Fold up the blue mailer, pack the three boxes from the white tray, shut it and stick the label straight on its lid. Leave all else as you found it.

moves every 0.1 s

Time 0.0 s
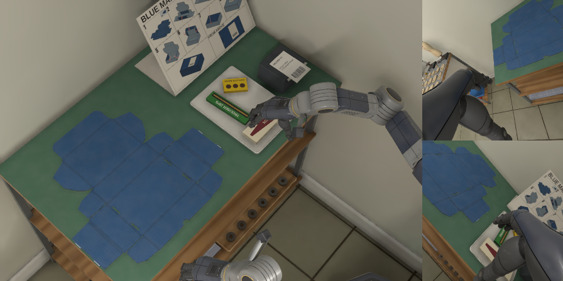C558 R558853473500600500408500540096t515488623i521606624m504606625r487607622l472604602e640846492 L516843360500600500592500460096t515512623i521394624m504394625r487393622l472396602e564837291

R501499500 L501499500
R501497500 L501497500
R501491500e499492500 L501491500e499492501
R501483499e500484500 L501483500e500484500
R502477499e499479499 L502476499e499478501
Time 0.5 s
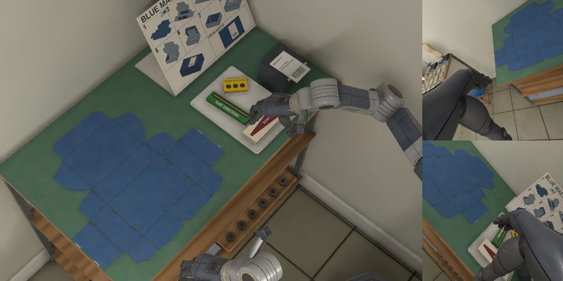C558 R558847473500600500408500540096t515488623i521606624m504606625r487607622l472604602e640842492 L516838360500600500592500460096t515512623i521394624m504394625r487393622l472396602e564834291

R502474500e498477499 L502474499e499477502
R501474500e498476499 L501474500e499476502
R500477500e499477499 L501477500e499478502
R501479500e499479500 L501479500e499479501
R501478499e500479500 L501478500e500478500
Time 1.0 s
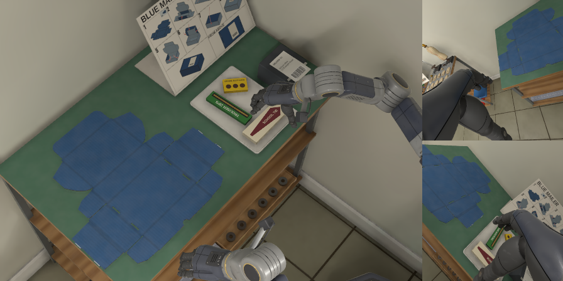C558 R558834473500600500408500540096t515488623i521606624m504606625r487607622l472604602e640830491 L516825360500600500592500460096t515512623i521394624m504394625r487393622l472396602e564821291

R501479499e500479500 L501479499e500479500
R501483500e500482500 L501483499e499482499
R501490500e501490500 L501490500e500489500
R501497500
L501500500
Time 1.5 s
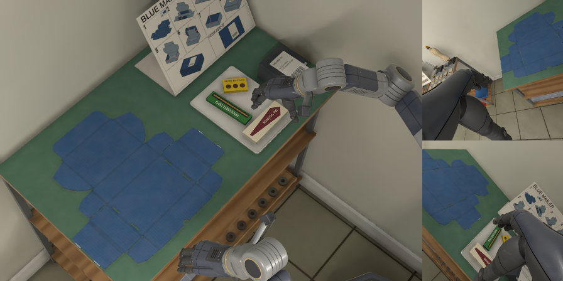C558 R558829473500600500408500540096t515488623i521606624m504606625r487607622l472604602e640822492 L516819360500600500592500460096t515512623i521394624m504394625r487393622l472396602e564813291

hold
hold
hold
B502502499
B508506495
B516513490
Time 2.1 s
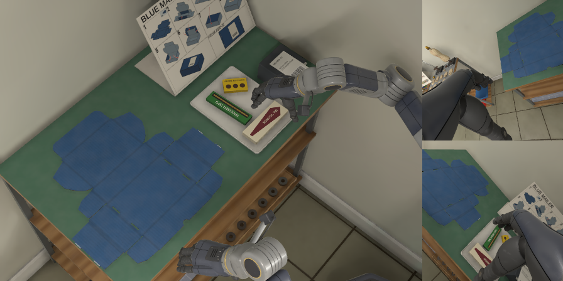C558 R558828473500600500409500540096t515488623i521606624m504606625r487607622l472604602e639822491 L516819361500600500592500460096t515512623i521394624m504394625r487393622l472396602e562813291

B525519486
R497501498 B533524482
L498501498 B539529478
B544533475
B548536473
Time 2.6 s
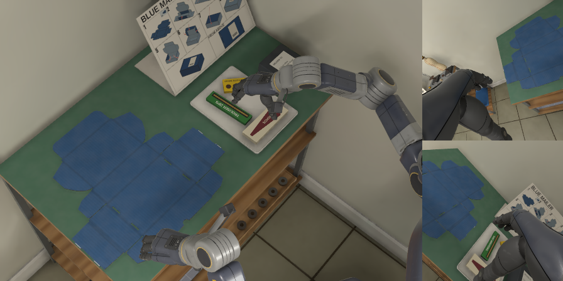C558 R543829476500600500412500547096t515488623i521606624m504606625r487607622l472604602e625822488 L492819368500600500588500453096t515512623i521394624m504394625r487393622l472396602e534813294

B551539471
B553540469
B554540469
B554539470
B551538471
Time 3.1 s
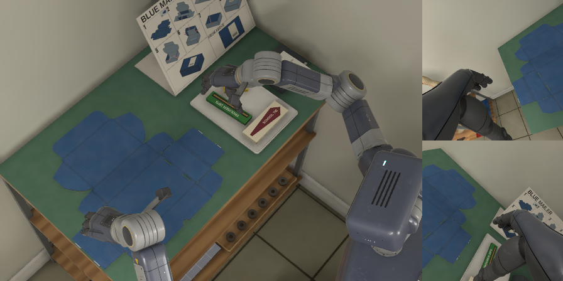C558 R520829482500600500418500557096t515488623i521606624m504606625r487607622l472604602e604822485 L457819380500600500582500443096t515512623i521394624m504394625r487393622l472396602e491813303

B547536473
B543532475
B537528479
B530523483
B523518487
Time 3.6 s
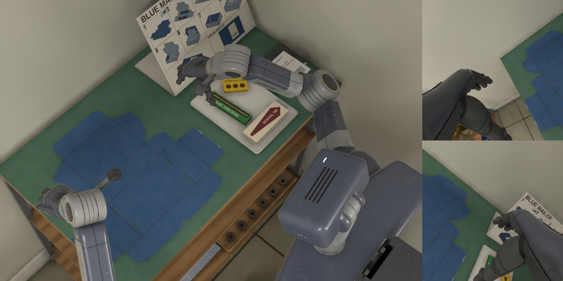C558 R504829489500600500423500564096t515488623i521606624m504606625r487607622l472604602e588822485 L432819393500600500577500436096t515512623i521394624m504394625r487393622l472396602e459813313

B515511491
B507505496
hold
hold
hold
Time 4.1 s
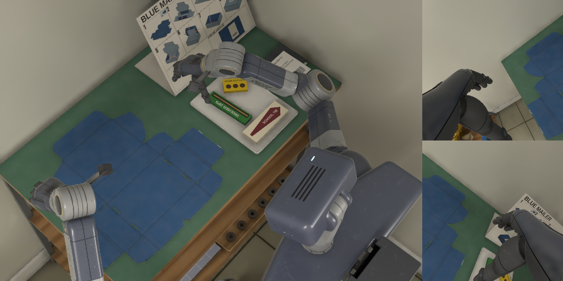C558 R501828491500600500424500565096t515488623i521606624m504606625r487607622l472604602e585822485 L428819396500600500576500435096t515512623i521394624m504394625r487393622l472396602e454813315

hold
hold
hold
hold
hold
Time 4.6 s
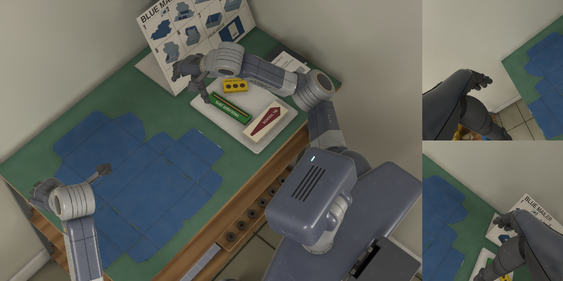C558 R501829491500600500424500565096t515488623i521606624m504606625r487607622l472604602e585822485 L428819396500600500576500435096t515512623i521394624m504394625r487393622l472396602e454813315

hold
Li499500500m500513500r500505501
Li497500500m500539491r500528499l501515506
Li495500500m501556468r501560477l505546502
Li495500500m502545454r502558452l507563477
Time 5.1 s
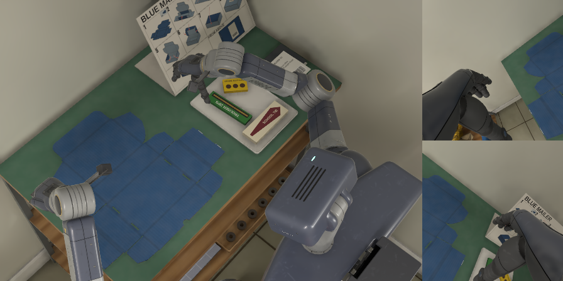C558 R501829491500600500424500565096t515488623i521606624m504606625r487607622l472604602e585822485 L428819396500600500576500435083t515512623i518395624m504435614r485427619l473416609e454813315

Lm502522461r505533448l506546454
Ll504518458
Lr500500489l500500480
Lm500500498r500500497l501500496
Ll501500498
Ri499500500m500495500r500499500
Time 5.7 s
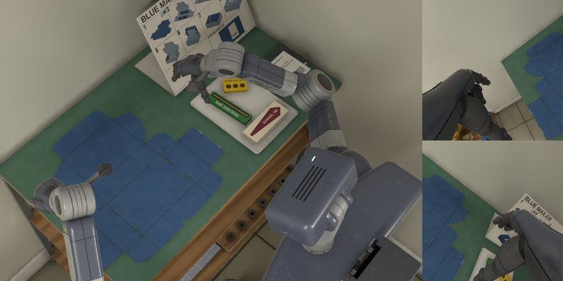C558 R501829491500600500424500565096t515488623i521606624m504606625r487607622l472604602e585822485 L428819396500600500576500435072t515512623i515395624m506456575r490460566l479462562e454813315

Ri497500500m500471496r500482501l500495503 Ll500499498
Ri495500500m501447477r501452490l503467506
Ri495500500m502448460r502438461l507440489
Rm502469456r502457449l507443460
Rm501490472r501483462l502471455
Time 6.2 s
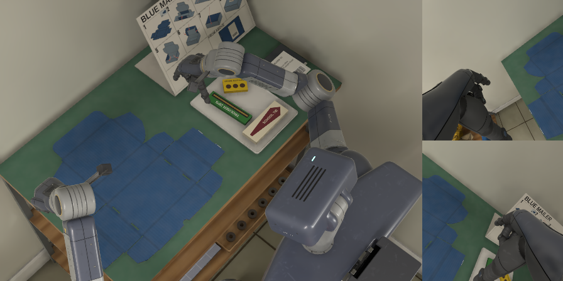C558 R501829491500600500424500565073t515488623i515605624m506546587r489542586l478544591e585822485 L428819396500600500576500435072t515512623i515395624m506456575r490460566l479461560e454813315

Rm500499489r501498481l500496471
Rm500500497l500502489
Rr500500495l501500496
hold
R500503496t500505502i500490502 L503504502500503500500t500495502i500510502
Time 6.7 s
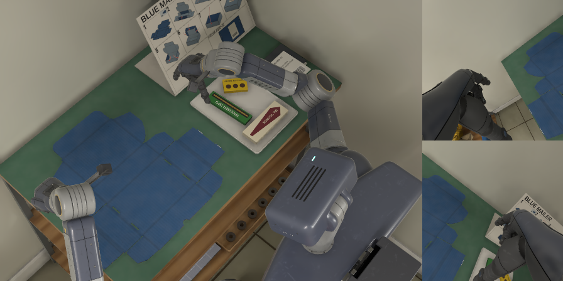C558 R501829491500600500424500565072t515488623i515605624m506544575r490540566l479539560e585822485 L428819396500600500576500435072t515512623i515395624m506456575r490460566l479461560e454813315

R499515482500499501500t500512501i500483498 L509520512500514501500t500488502
R498527467501498501500i500484497 L516536523500524502500t500489501i500509501
R497532461501497501500t500511499i500487488 L519544527500529502500t500495500i500504500
R497532460501497501500t500510494i501488485 L519544527500530502500t500498500e501533509
R497532461501498501500t500512487i501490488 L519543527500529502500t500497500i500504500m500500499e502529510
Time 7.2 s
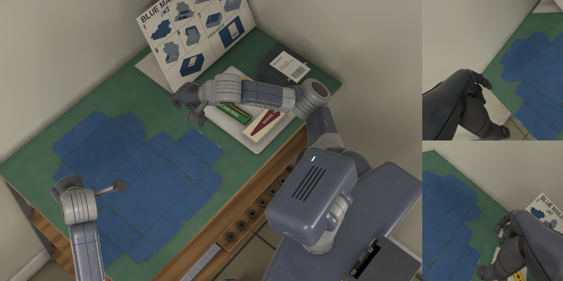C558 R499842475498600502422498562043t515505623i515580614m506544575r490540566l479539560e583832484 L435837407497600500542501409055t515501625i515407625m506456575r490460566l479461560e453828318

R498532461501498501500t501511484i501497494 L519543527501529501500t500492501i500509501m500500497r500499498l500500498e503529512
R497532461500497501500t500510488i500499499 L519543527501530501500t500499500i500502500m500501500r500499500l500500499
R497532461500497501500t500505498i501495499m500500498l500500499e490516493 L519543526500530502500i500496500m500500501l500500501
R497532461501497502500t500502498i500499500m500500499e491516493 L519543526500529502500t500504499r500500501l500500501
R498532461t500501499e487516491 L519543527501529502500
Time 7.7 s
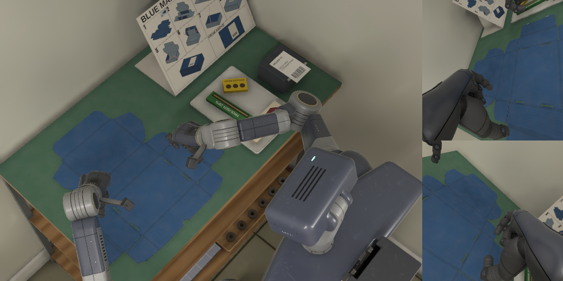C558 R497860454496600503419494558026t516518609i517573607m506544574r490540566l478539559e579841480 L445861422495600502488501401052t515499625i515407626m506456574r490459566l479461560e456842327

R498532461500498501500t500501498e485518489 L519544527501530502500
R497532461501497501500l501500500e484517488 L519543527500530502500
R497532461501497501500e483516487 L519543526500529502500
R497532461501497501500e483516486 L517539524501526502500
R497532461501497502500e482516484 L511523514501516502500
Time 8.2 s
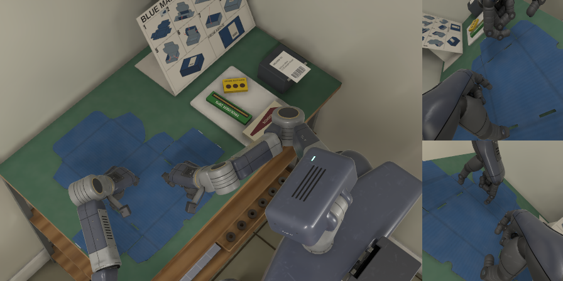C558 R494878433494600505416492554026t516519607i516575608m506544574r490540566l479539559e569850474 L455885437494600505438500421054t515500624i515407626m506456574r490460566l478461560e459849343

R497532461e482516483
R497532461500498501500e482516481
R498529464501497501500e484514482
R499517479e491508489
hold
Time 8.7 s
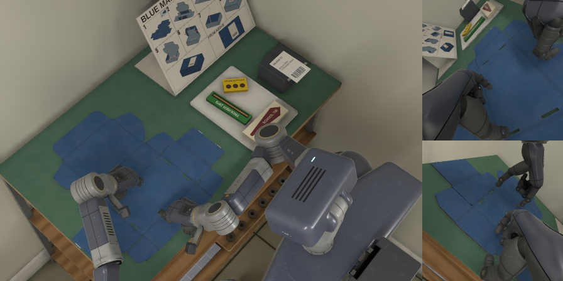C558 R492893415491599506414489551026t516519607i516575608m506544574r490540566l479539559e560858465 L456887438493600506435500424054t515500624i515407626m506456574r490460566l478461560e460849345

hold
hold
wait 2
R501499499
L502499499
hold
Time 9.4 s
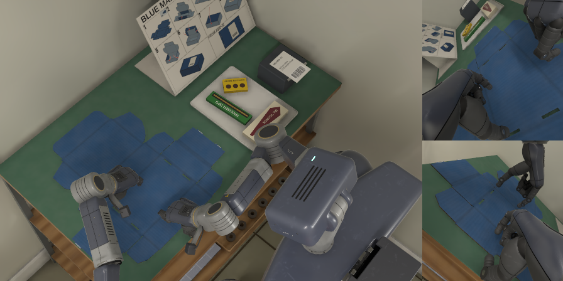C558 R492893415491599506414490551026t516519607i516575608m506544574r490540566l479539559e560858465 L456887438493600506435500424054t515500624i515407626m506456574r490460566l478461560e460849344

R501499500 L501499499
hold
hold
R501502501 L502507501
R501506502 L502518502
R500508503 L503523502
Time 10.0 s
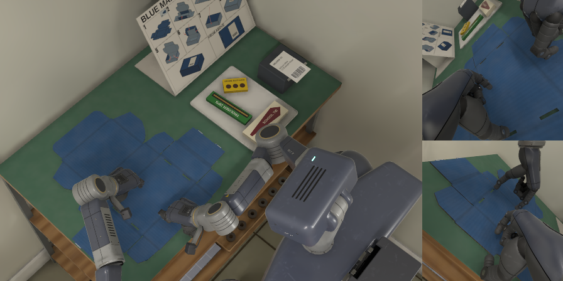C558 R492895416491599506415490551026t516519607i516575608m506544574r490540566l479539559e561858465 L457892438493600506435500424054t515500624i515407626m506456574r490460566l478461560e460851345

R500509503 L502520501
R500506502 L501512500
L500507498
hold
Li501501500
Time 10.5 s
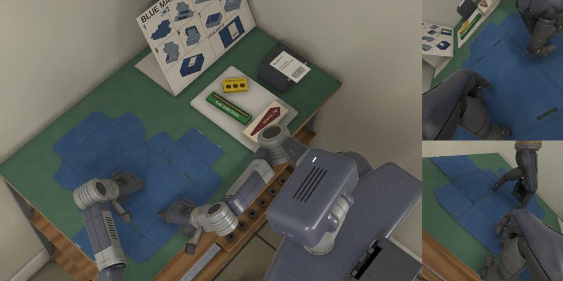C558 R492897416491599506414490551026t516519607i516575608m506544574r490540566l479539559e563859465 L457895438494600507435502424054t515500624i514406625m506456574r490460566l478461560e462854345

hold
R501500500
R500502500 L501507499
R499508502499500500500 L500511500i501502500
R497513504499500499500 L500515500
R494509506 L500515500t499499501
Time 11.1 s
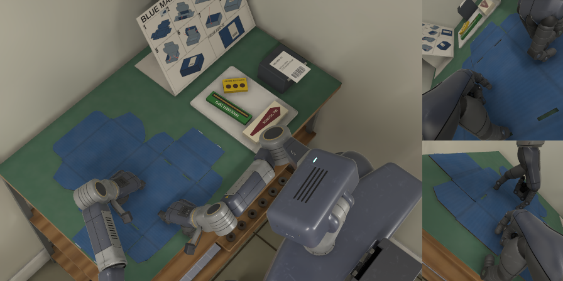C558 R492899417491600505414490551026t516519606i516575608m506544574r490540566l479539559e564860465 L457895439494599508435503424055t515501624i515407625m506456574r490460566l478461560e462854345

R491507509e499497502
R490507510e499497503
R492506509501501502500 Lt501497500i502501501
R495504506505501508500
R497500505509500514500t500501500
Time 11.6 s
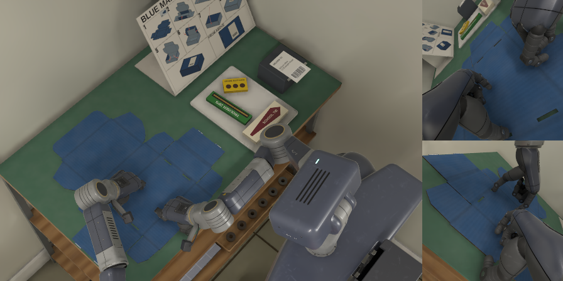C558 R489898419488599507415486551028t516517607i516575608m506544574r490540566l479539559e564859466 L457895439494599508435502424054t514501624i514407625m506456574r490460566l478461560e462854345

R498497504510500517500
R498494504510501518500e503501500 Lt501497501
R498491504510501518500e500499500 Li502501501
R497487503511500518500t499504499e498499500
R496483504510500517500e497497500
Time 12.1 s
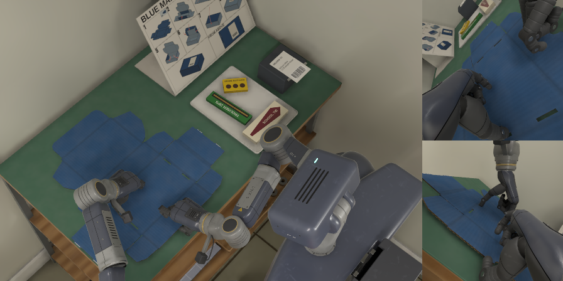C558 R489894419460588524424453545029t517515608i516575608m506544574r490540566l479539559e565860466 L457895439494599508435502424054t514500624i514406625m506456574r490460566l478461560e462854345

R493480507508501513500t498505498 Lt502497501i503502502
R489482512501501502500
R487486513495500492500t500500499 Lt503497500i503503501
R483489519492500486500t501499500 Lt502496500i501505500m500500499
R482493521491499486500e500485509 Lt502488501i501513501m500500497r500500498l500500498
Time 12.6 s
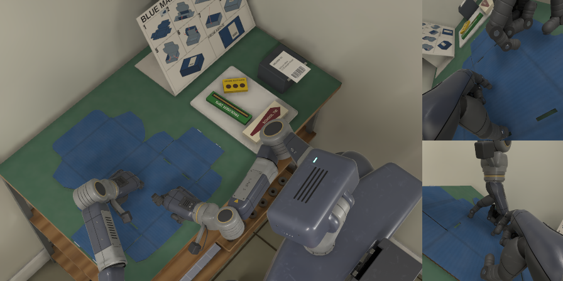C558 R482885426461589524424454546025t516519606i516575608m506544574r490540566l479539559e564856468 L456895439494599509435503424054t514499624i515406626m506456574r490460566l478461560e462854345

R488496513494499492500e500489507 Lt502479500i502522500r500500497l501500497
Lt502482501i502518501m500500497
Lt502485501i501515501m500500497r500500497l501499497
Lt502488501i501512501m500500497r500500497
Lt502490501i501510501m500500497l500500498
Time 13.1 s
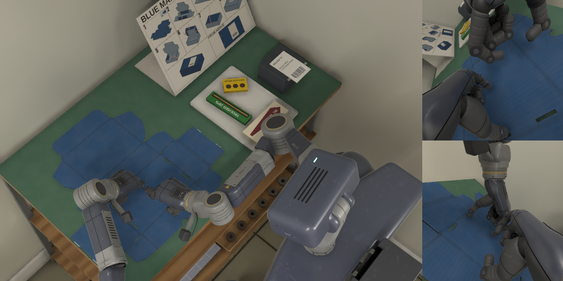C558 R480884429468593519420462548026t517519606i516575608m506544574r490540566l479539559e564853470 L457895439494599509435503424053t513499624i513406625m506456569r490460561l479460555e462854345

Lt503491501i502509501m500500497r500500497l500500498
R500501502 Lt503492501i502508501m500500497l500500498
R500502502 Lt503493501i502507501m500500497r499499498l500499498
hold
Lt502494501i502506501r499498499
Lm500500501r500499500
Li502505501m500500502l500500501
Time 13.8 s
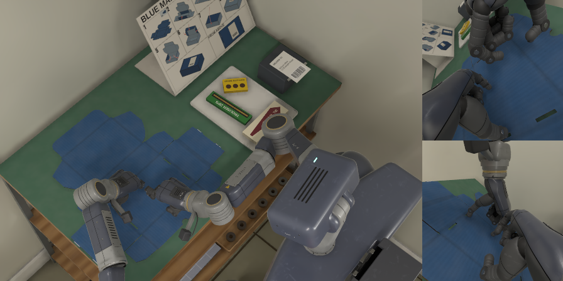C558 R480885429467593519421462548026t517519606i516575608m506544574r490540566l479539559e565853470 L457895439494599508435502424054t513500624i513406625m506456565r490458558l479459552e462854345

R508501494499500497500 Lr500500501
R520502484496500493500 Li502506501
R526505477494500490500e494505494
R525511477494500489500e493506492
R516522483494500488500e496509492
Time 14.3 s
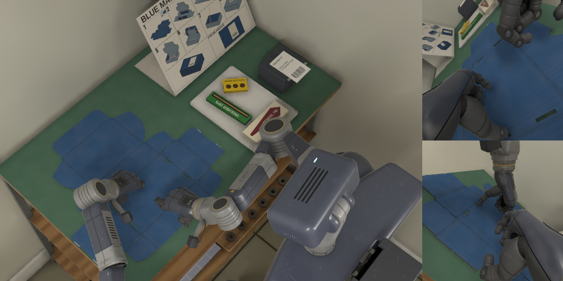C558 R490887420480597512417476550026t517519606i516575608m506544574r490540566l479539559e563855468 L457895439494599508435502424054t513500624i514406625m506456566r490458559l478459553e462854345

R502532492493501489500e500511492
R495532498495501491500e501509494
R495524502497500495500e502506497
R495513504
R493509508t500499501
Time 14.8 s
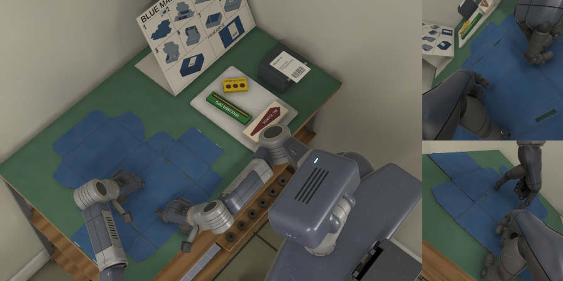C558 R490899418492600504415491552025t516519606i516575607m506544574r490540566l479539559e563859465 L457895439494599508435502424054t512499624i513406625m506456566r490458559l478459553e462854345

R491509510
R491509510
R493509509
hold
R494510508
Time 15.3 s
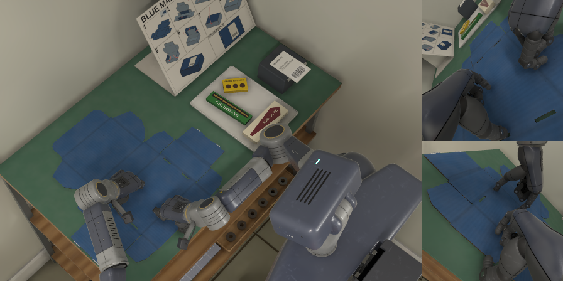C558 R488899419493600503414493551028t517516607i516575608m506544574r490540566l479539559e563858466 L457895439493599509435502424054t512499624i513406625m506456566r490458559l478459553e462854345

hold
Rt499503500
R495508507504501505500
R496504507508501512500t499504499
R496501507511501517500t499505499e507503501
R497498506511501518500t498506499e505502501
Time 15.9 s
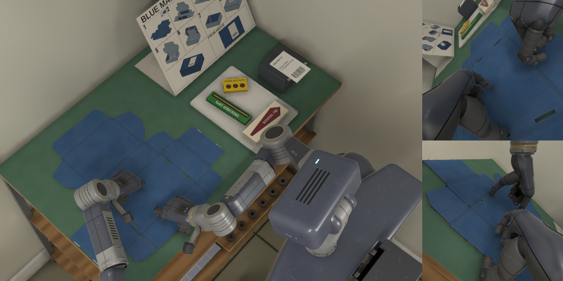C558 R488897419481597512416478550029t517515607i516575608m506544574r490540566l479539559e564859466 L457895439493599509435502424054t512499624i513406625m506456566r490458559l478459553e462854345

R497495506511501519500e504502501
R497491505511500519500t498506499
R497491505508500514500t498507498
R497495505504501507500 L501515498497501500500
Rt499508498 Lt503496500i502505501
